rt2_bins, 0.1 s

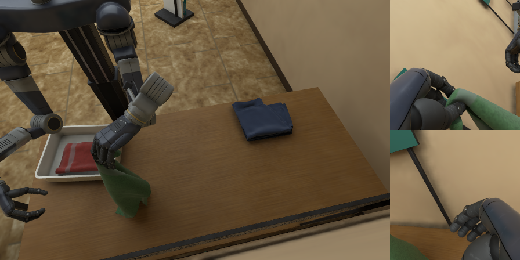R 579 -138 333, -3 82 -57, 100 3 0, 45, tips 15 17 124, 21 77 125, 4 77 125, -12 77 122, -27 80 109. L 555 173 540, 35 -31 -88, -41 80 -45, 0, tips 24 -57 120, 21 -74 125, 5 -46 125, -13 -56 122, -28 -58 109. Base. Camera 819 376 1079, -50 7 -86, 17 99 -1

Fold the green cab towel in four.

0 128 128 128 128 128 128 134 128 128 128 128 128 128 128 128 128 128 128 128 128 128 128 128 128 128 128 128 128 255 128 128 128 128 128 128 128 128 128 128 128 128 128 128 128 128 128 128
